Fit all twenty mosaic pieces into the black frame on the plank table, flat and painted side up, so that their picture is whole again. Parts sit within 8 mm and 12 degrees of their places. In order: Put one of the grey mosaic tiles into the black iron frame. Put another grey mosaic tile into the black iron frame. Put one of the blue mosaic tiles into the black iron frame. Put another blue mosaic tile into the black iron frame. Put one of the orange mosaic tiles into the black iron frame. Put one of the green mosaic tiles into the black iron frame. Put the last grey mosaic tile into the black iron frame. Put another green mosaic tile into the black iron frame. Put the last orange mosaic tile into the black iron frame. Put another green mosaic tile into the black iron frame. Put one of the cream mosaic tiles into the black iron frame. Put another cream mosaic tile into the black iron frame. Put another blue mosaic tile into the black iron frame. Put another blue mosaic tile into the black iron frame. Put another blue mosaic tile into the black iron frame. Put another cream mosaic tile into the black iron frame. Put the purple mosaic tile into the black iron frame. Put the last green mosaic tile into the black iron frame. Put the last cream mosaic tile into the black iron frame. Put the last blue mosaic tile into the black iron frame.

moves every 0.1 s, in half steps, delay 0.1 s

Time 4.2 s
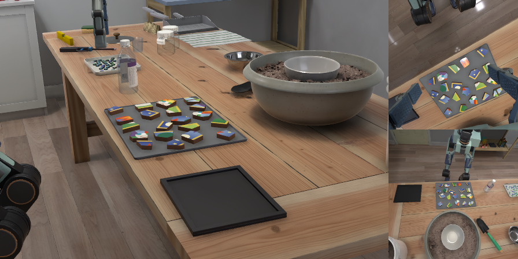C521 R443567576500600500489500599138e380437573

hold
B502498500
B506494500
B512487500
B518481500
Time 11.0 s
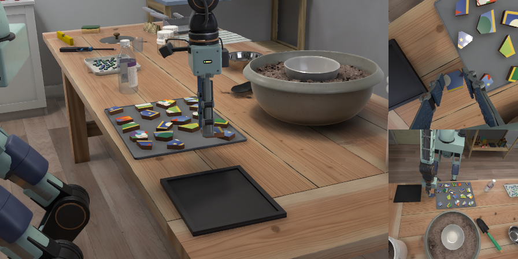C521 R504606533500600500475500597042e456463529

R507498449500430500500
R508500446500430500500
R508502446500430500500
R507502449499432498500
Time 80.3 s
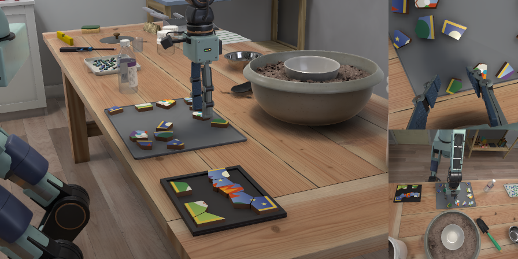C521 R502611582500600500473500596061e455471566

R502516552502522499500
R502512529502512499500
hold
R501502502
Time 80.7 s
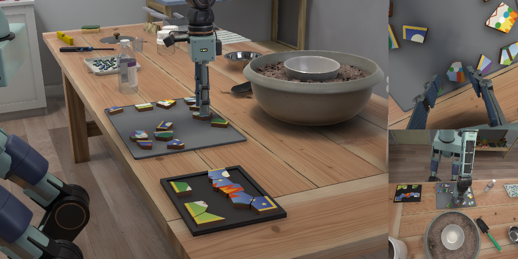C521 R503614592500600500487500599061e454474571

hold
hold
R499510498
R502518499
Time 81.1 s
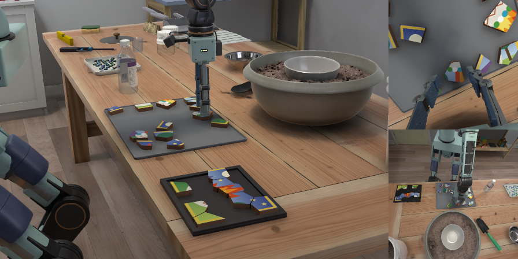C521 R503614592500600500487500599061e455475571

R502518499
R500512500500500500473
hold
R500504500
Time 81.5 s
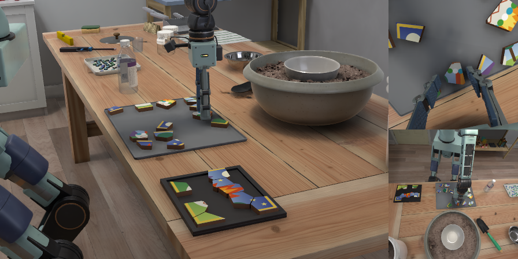C521 R503617592500600500487500599056e456477572

hold
hold
hold
R500498500500500500492
R500486500
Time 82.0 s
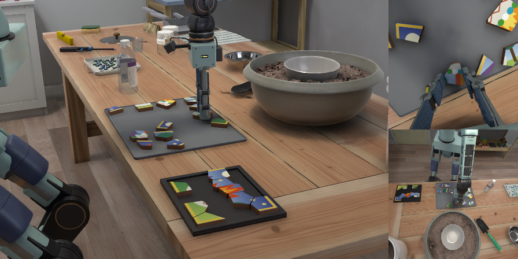C521 R503618592500600500487500599041e456477572

R499474498
R499472485500498500500
R502476470500496500500
R505478443500494500500
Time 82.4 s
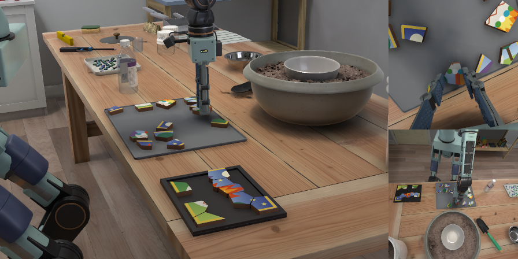C521 R503613590500600500486500599041e454472569

R505478420500490500500
R506482396500488500500
R507484381500486500500
R507488377501486502500
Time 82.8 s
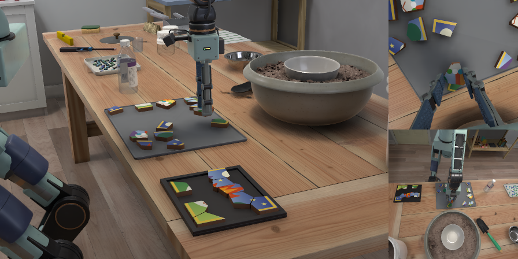C521 R504609571501600500479500598041e456466555

R506490375499486503500
R506494379498486501500
R505496377498486501500
R505496377500486500500
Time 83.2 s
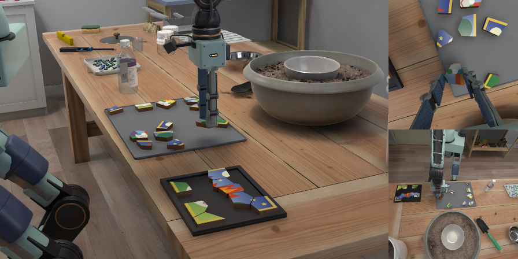C521 R505607544500600500468500595041e457464537

R506498379500486500500
R506500375499486498500
R507504377500486500500
R507504377498486501500
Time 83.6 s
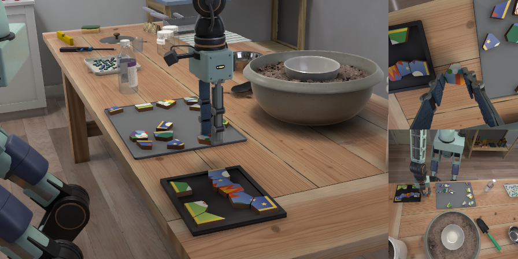C521 R507607517500600501458500591041e457465518

R507508377497486499500
R506510379499486498500
R505512382500488500500
R506514392500488500500
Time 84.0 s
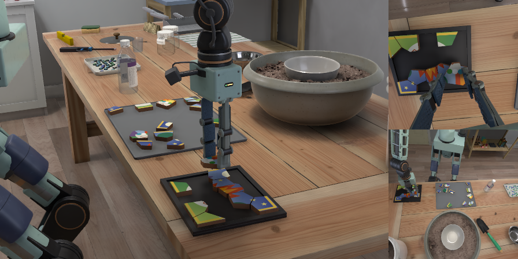C521 R508608490500600500449500586041e455471501

R505518413499490498500
R503518437497494499500
R501516461497496499500
R502510482
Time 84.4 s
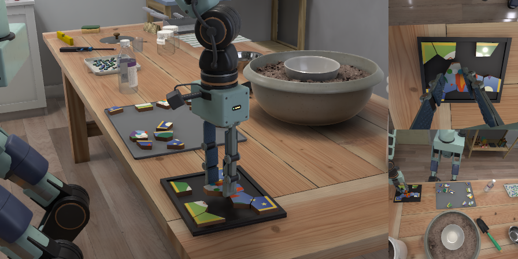C521 R509612473500600500443500582041e455477493

hold
hold
hold
hold
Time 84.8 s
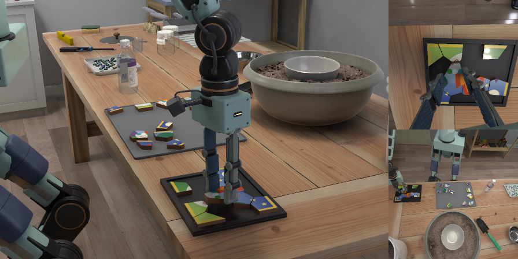C521 R509613472500600500443500582041e455478492

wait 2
R500502500
R500504500
R500508500
R500508500
R500508500
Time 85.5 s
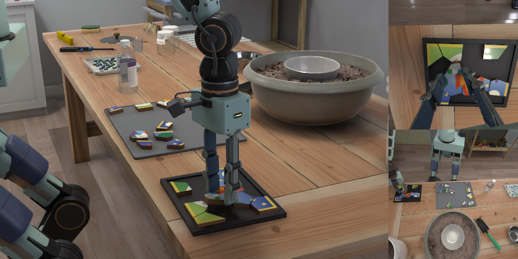C521 R509614472500600500443500582041e455479492

R500508500
R500510500
R500510500
R500508500
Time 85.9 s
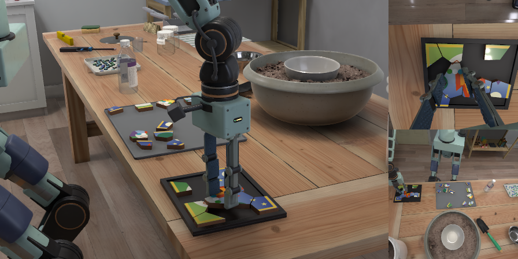C521 R509616472500600500443500582041e456480492

R500506500
hold
hold
R500500500500500500510
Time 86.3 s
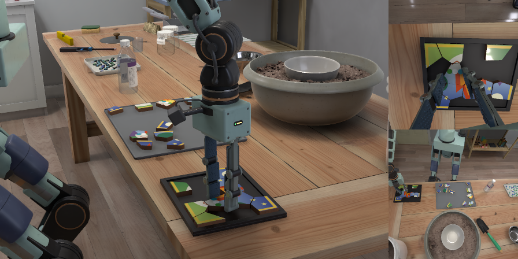C521 R509617472500600500443500582041e456480492

R500500500500500500506
hold
hold
R500494500
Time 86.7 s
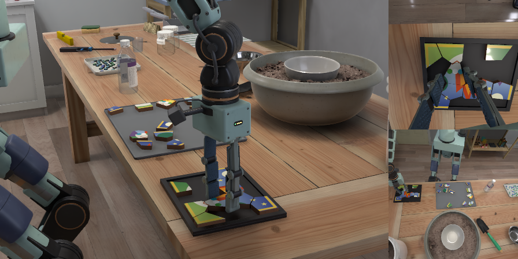C521 R509617472500600500443500582047e456481492

R500482500
R498474505500494500500
R493478517501488502500
R489482536501476502518
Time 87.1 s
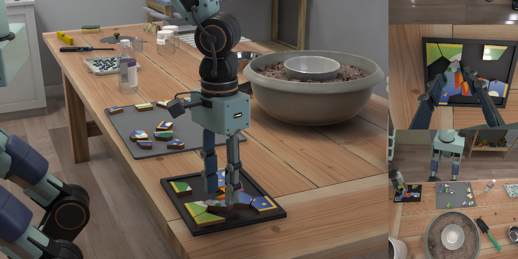C521 R509613474500600500439500579047e455477493

R482482557500460500500
R474482577500446500500
R469486592500434500500
R468490601500430500500
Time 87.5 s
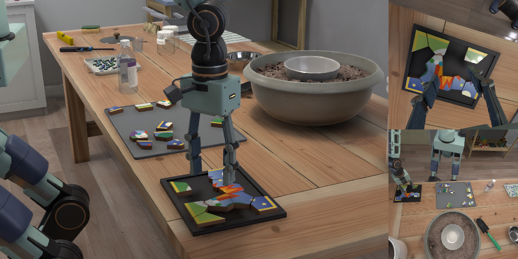C521 R503609489500600500414501551065e452469498

R467492603502428499500
R468494601501428502500
R468496601501428502500
R467498603501428502500
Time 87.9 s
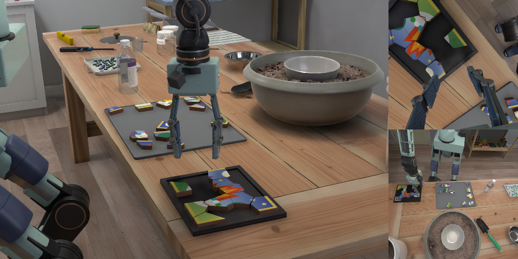C521 R496608511500600500400500498065e451463506

R467500599500430500500
R467504599501432502500
R466506601503430501500
R466508601502428499500
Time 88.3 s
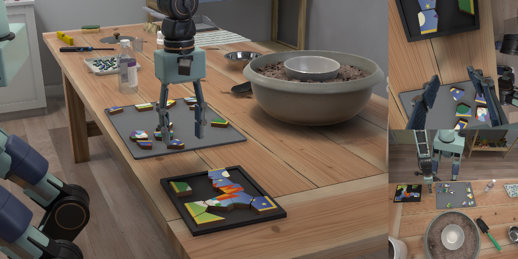C521 R489609533500600500415500448065e453461515

R467510599500430500500
R470512594500434500500
R472516582501442502500
R478516563501456502500
